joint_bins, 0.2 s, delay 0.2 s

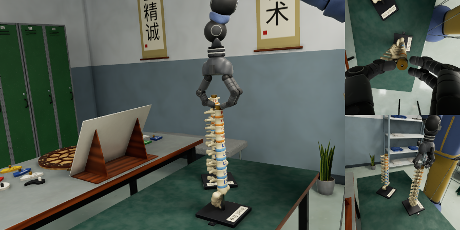R joints 122 2 -117 113 -55 20 30, 591 155 410, 0 0 -100, -98 18 0, 28, tips 0 -26 159, 15 25 160, -15 25 160. Torso joints 795. Base. Camera 304 1236 596, 39 -90 -18, -92 -38 -7

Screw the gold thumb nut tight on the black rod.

135 124 120 128 139 131 56 48 128 128 128 128 128 128 128 128 128 128 128 128 128
